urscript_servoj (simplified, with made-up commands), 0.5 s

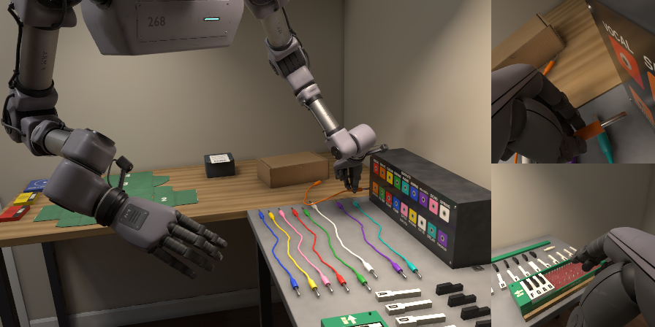R joints -44 5 135 51 -46 -11, 257 -131 252, 10 66 -75, 97 8 21, 96, tips 15 -12 123, 26 105 124, 5 106 125, -16 106 122, -40 102 103. L joints -44 42 79 24 -68 160, -23 645 71, 4 7 -100, 90 -44 0, 5, tips 13 -36 124, 21 -57 127, 5 -56 125, -12 -43 56, -28 -40 51. Torso joints 685. Base. Camera 850 -471 596, -76 58 -29, 62 78 -6
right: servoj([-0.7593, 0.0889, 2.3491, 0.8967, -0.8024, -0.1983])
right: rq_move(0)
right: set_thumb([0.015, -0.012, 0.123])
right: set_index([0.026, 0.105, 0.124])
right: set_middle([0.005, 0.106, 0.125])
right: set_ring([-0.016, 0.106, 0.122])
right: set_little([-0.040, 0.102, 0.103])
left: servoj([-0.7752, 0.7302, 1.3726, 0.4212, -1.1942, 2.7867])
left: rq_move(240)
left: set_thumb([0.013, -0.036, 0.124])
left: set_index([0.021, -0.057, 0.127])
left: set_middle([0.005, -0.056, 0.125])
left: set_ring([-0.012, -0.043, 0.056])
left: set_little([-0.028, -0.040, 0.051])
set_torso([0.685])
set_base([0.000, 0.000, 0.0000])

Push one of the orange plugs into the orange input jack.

left: servoj([-0.6842, 0.7575, 1.2703, 0.4850, -1.2043, 2.7190])
left: rq_move(255)
left: set_thumb([0.020, -0.073, 0.106])
left: set_index([0.019, -0.034, 0.116])
left: set_middle([0.005, -0.040, 0.116])
left: set_little([-0.027, -0.040, 0.051])
set_base([0.000, 0.000, -0.0002])
